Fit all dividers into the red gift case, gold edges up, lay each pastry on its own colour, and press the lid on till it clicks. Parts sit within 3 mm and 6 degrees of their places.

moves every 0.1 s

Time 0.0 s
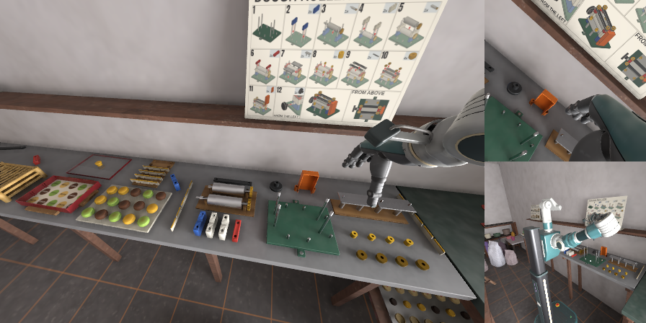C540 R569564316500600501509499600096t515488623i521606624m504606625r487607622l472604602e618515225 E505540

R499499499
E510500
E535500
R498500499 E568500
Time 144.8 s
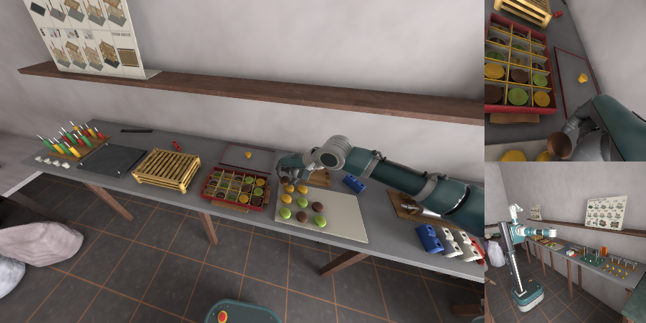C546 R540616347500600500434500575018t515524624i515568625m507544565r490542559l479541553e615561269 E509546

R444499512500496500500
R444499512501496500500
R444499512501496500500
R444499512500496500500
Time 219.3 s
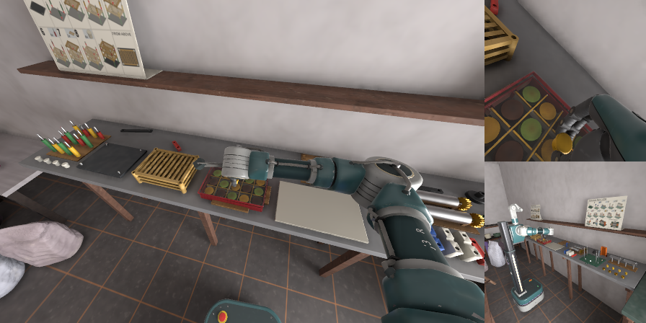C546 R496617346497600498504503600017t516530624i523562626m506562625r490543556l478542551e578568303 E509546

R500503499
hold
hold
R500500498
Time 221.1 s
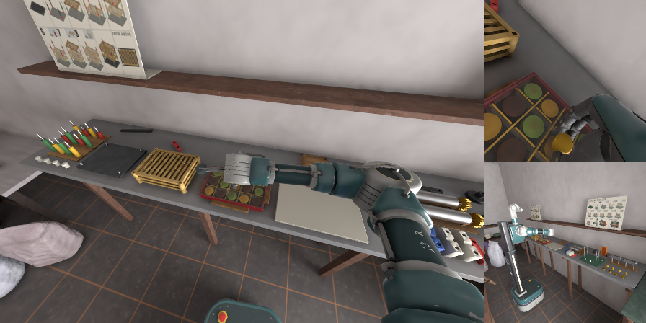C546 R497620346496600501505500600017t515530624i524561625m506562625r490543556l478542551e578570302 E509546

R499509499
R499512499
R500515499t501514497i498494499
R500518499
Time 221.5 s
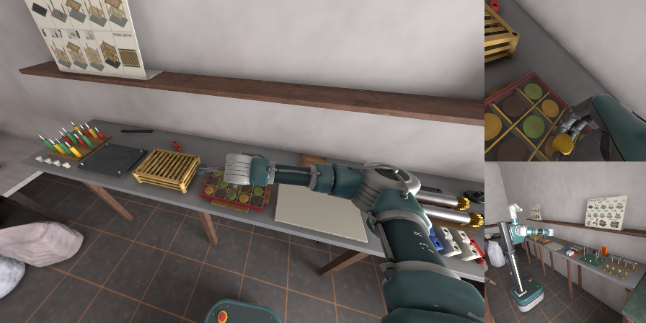C545 R496621347496600501504499600017t515530624i524561625m505561624r490543556l478542551e578571303 E509546

hold
hold
R500513499
R500508499e501500500
R500504499e502498500
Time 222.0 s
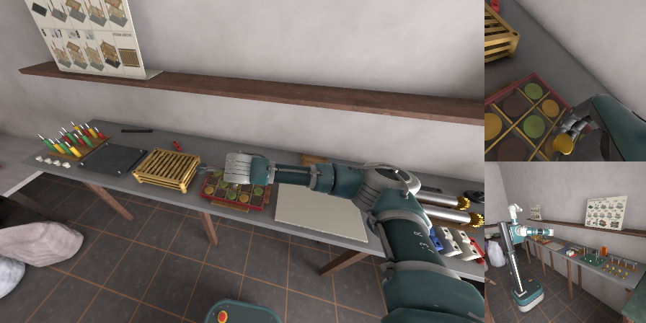C545 R496620347496600500504500600017t515530624i524561625m505561625r490543556l478542551e578571303 E509546

R500501499e501498500
R500499499
R500497499
R500496499
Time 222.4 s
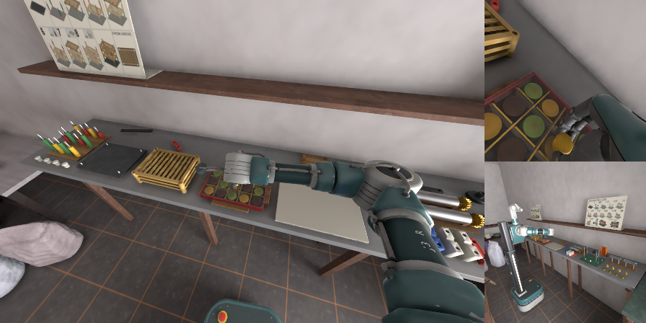C546 R497620346497600500505500600017t515530624i524561626m505561625r490543556l478542551e578570302 E509546

R499495499
hold
R498497499500500500500
R499498499
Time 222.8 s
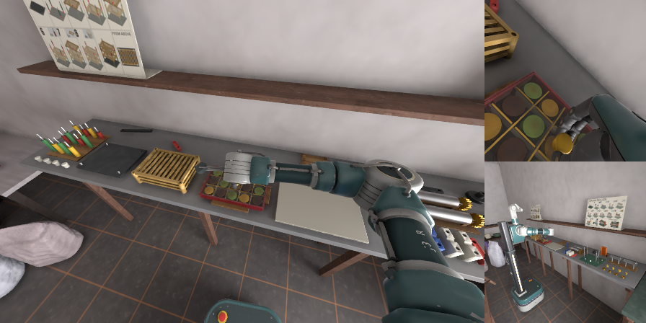C546 R497619345497600500505500600017t515530624i524562626m505562625r490543556l478542551e578569302 E509546

hold
hold
hold
R499500499
R499501499
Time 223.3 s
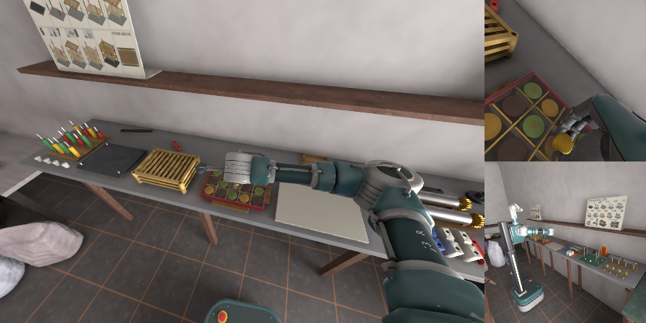C546 R497620345497600500505500600017t515530624i524562626m505562625r490543556l478542551e579569302 E509546

R499501499
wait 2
Rt500510497i499495498m500495498
Rt500504499i500498499m500498499
Rt500499500i500501500m500501500
Rt500499500i500501500
Rt500498500i500502500m500502500
Rt500498500i500502500m500502500
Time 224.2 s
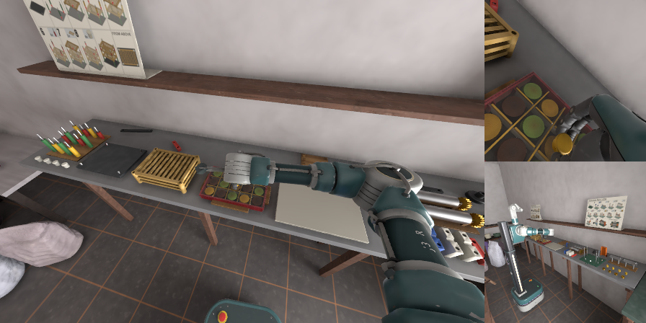C546 R497620345497600500505500600021t515528625i524564626m505564626r490543556l478542551e578570302 E509546

Rt500495500i500507500m500506500r500499501l500499501
Rt500490500i500512500m500512500r500499502
Rt500486500i500515500m501516500r500498506l500499504
Rt500488500i500512500m501513500r500499504l501497505
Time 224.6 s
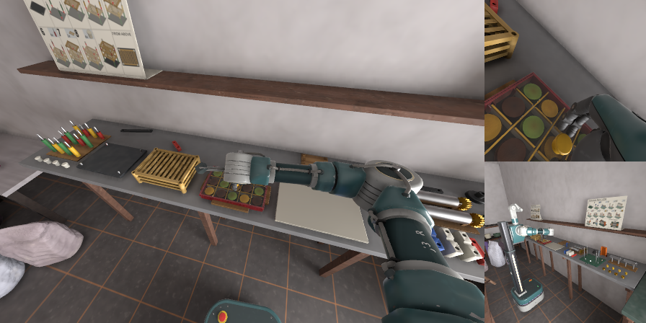C546 R497619346497600500505500600042t515519625i524575626m505575626r490542558l478541552e578570302 E509546

Rr500498507l501498506
Rr500499505l501500503
Rl500501503
Rr500500502l501500502
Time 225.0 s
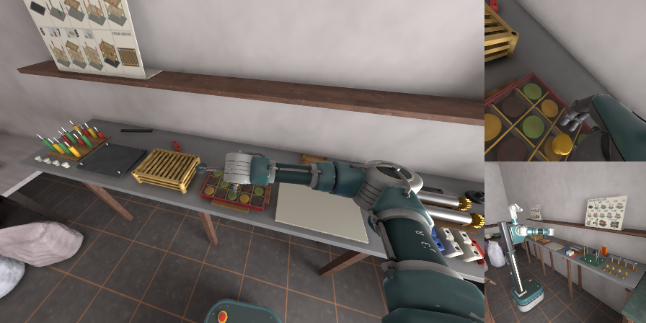C546 R497620346497600500505500600056t515511625i524582626m506582626r490540565l478539558e578570302 E509546

R499498499l500500502
R499488499
R498476497
R496467489
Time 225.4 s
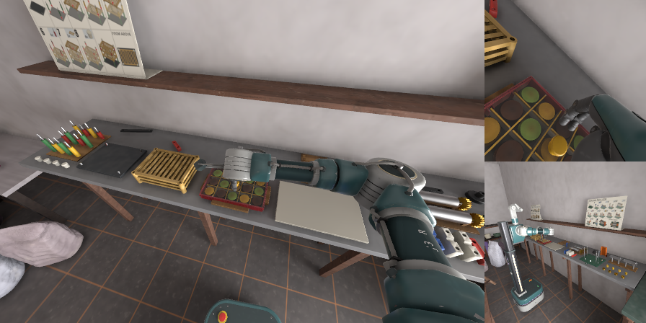C546 R497615345496600500505500600056t515511625i524582626m506582626r490540566l478539559e579567302 E509546

R494463480e499481504
R492461472e497477505
R491461469
R492471472
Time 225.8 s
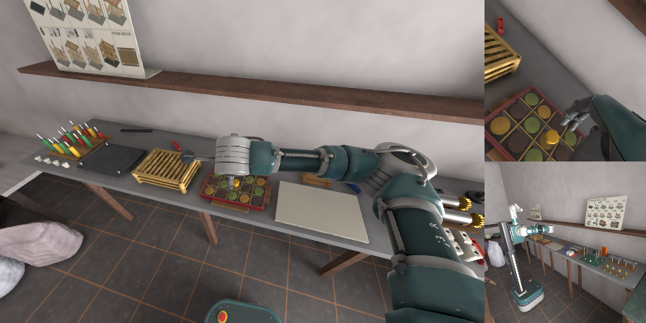C546 R494598334496600501505500600056t515511625i524582626m506582626r490540566l478539560e577558305 E509546

R493483478
R496492487500500500500
hold
R499500499
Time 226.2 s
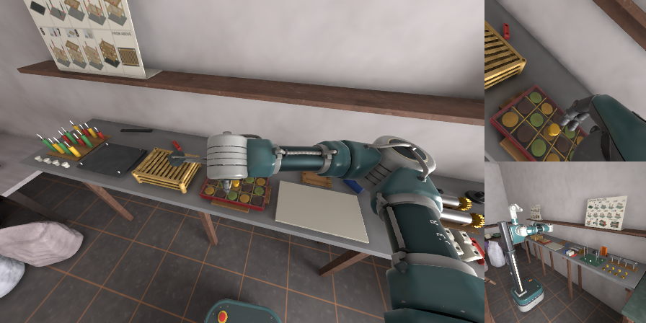C546 R492593328496600501505499600056t515511625i524582626m506582626r490540566l478539560e575556305 E509546

hold
hold
hold
R498500499
hold
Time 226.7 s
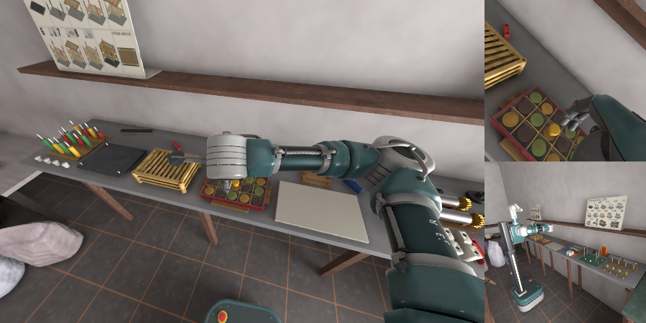C546 R492593328496600500505500600056t515511625i524582626m506582626r490540566l478539560e575556306 E509546

hold
hold
hold
hold
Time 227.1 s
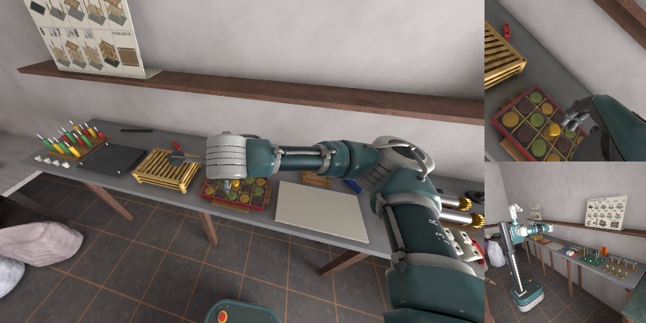C546 R492593328496600500505500600056t515511625i524582626m506582626r490540566l478539560e575556306 E509546

hold
hold
hold
hold
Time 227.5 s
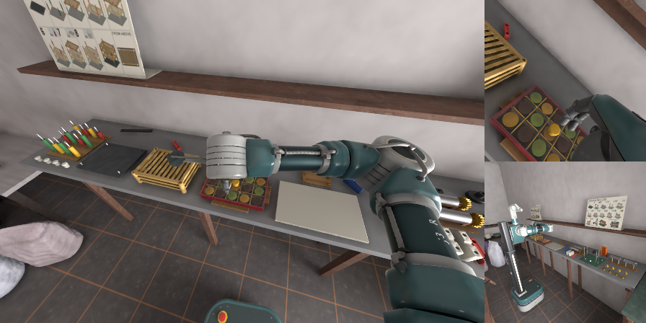C546 R492593328496600500505500600056t515511625i524582626m506582626r490540566l478539560e575556306 E509546

done
